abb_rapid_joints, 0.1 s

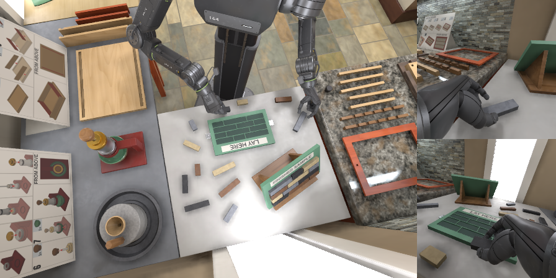R joints 15 35 -62 124 22 -46 53, 321 45 55, -18 52 -83, 88 47 10, 8, tips 12 25 104, 13 55 105, 6 37 55, -8 33 50, -17 33 45. L joints -60 4 22 135 -16 -30 101, 236 383 40, 66 -14 -74, -24 -97 -3, 18, tips 13 -18 104, 13 -61 105, 5 -36 63, -9 -34 56, -18 -33 50. Torso joints 844. Base. Camera 718 96 938, -27 -8 -96, -29 96 0
T_ROB_R: MoveAbsJ [14.9,35.1,-61.7,123.9,21.9,-45.6,52.5], vmax, fine, tool0;
T_ROB_R: g_MoveTo 8.1;
T_ROB_R: Set_thumb [12.5,25.2,104.1];
T_ROB_R: Set_index [13.3,55.1,104.8];
T_ROB_R: Set_middle [5.6,36.8,54.6];
T_ROB_R: Set_ring [-7.9,33.2,49.7];
T_ROB_R: Set_little [-17.5,32.8,44.9];
T_ROB_L: MoveAbsJ [-59.7,3.6,22.4,134.5,-15.9,-30.4,101.1], vmax, fine, tool0;
T_ROB_L: g_MoveTo 18.2;
T_ROB_L: Set_thumb [12.8,-18.1,104.3];
T_ROB_L: Set_index [13.2,-61.2,105.5];
T_ROB_L: Set_middle [5.0,-36.5,62.8];
T_ROB_L: Set_ring [-8.5,-33.5,55.9];
T_ROB_L: Set_little [-18.1,-32.9,50.3];
Set_torso [844.3];
Set_base [0.0,0.0,0.0];

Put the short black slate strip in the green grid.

T_ROB_R: MoveAbsJ [20.3,23.9,-62.5,117.5,14.5,-50.3,50.9], vmax, fine, tool0;
T_ROB_R: g_MoveTo 0.0;
T_ROB_R: Set_thumb [13.6,36.0,100.5];
T_ROB_R: Set_index [13.9,44.9,102.0];
T_ROB_R: Set_middle [5.5,37.8,52.6];
T_ROB_R: Set_ring [-7.9,34.2,47.7];
T_ROB_R: Set_little [-17.5,33.8,43.9];
T_ROB_L: g_MoveTo 18.4;
T_ROB_L: Set_thumb [13.0,-17.8,104.3];
T_ROB_L: Set_index [13.1,-61.4,105.5];
T_ROB_L: Set_middle [5.5,-36.5,62.6];
T_ROB_L: Set_ring [-8.6,-33.6,56.2];
T_ROB_L: Set_little [-17.7,-32.7,50.1];
